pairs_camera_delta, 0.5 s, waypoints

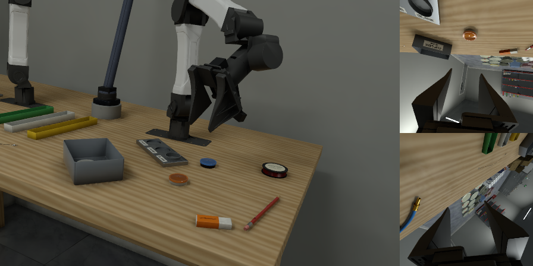R -760 -169 996, 25 84 -47, 87 -42 -28, 75. L 6 -21 754, -65 67 -36, 66 27 -70, 60. Camera 1119, 12 -95 -28

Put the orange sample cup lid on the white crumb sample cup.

done
